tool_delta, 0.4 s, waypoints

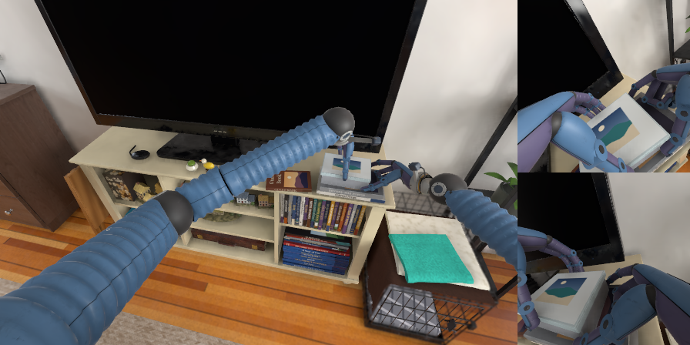R 337 602 661, -82 50 28, 33 0 95, 67, tips 16 -15 142, 16 97 142, 7 36 67, -9 35 58. L 271 561 680, 16 99 -5, -31 0 -95, 106, tips 14 17 142, 23 -104 142, 6 -104 142, -11 -104 137. Camera 651, -3 65 76, 100 4 0

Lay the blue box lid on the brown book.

R499500501500500500485t499509502i500490501m500500501r500500500 L506500468500500500485t500486503i500508501m500505500r500503500
